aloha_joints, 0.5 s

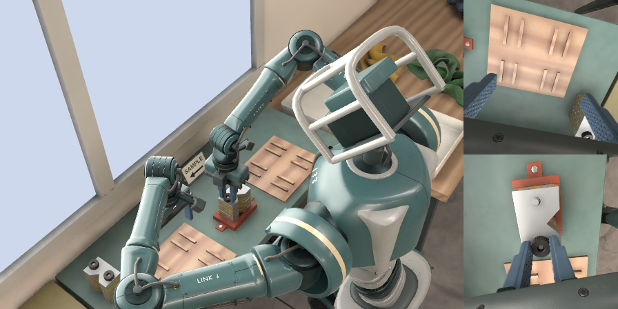R joints 113 5 -120 98 -69 61 164, 400 26 104, 0 0 -100, -99 -12 0, 23. L joints 96 59 -88 118 -84 96 -121, 397 242 177, 0 1 -100, 0 100 1, 110. Torso joints 413. Base. Camera -247 761 1220, 46 -54 -70, -79 -62 -4
[1.669, 1.035, -1.528, 2.053, -1.472, 1.667, -2.116, 1.00, 1.968, 0.081, -2.089, 1.703, -1.196, 1.068, 2.870, 0.21, 0.413, 0.000, 0.000, 0.000]

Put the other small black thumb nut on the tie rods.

[1.670, 1.035, -1.528, 2.054, -1.472, 1.667, -2.116, 1.00, 1.970, 0.084, -2.085, 1.707, -1.195, 1.072, 2.855, 0.35, 0.413, 0.000, 0.000, 0.000]
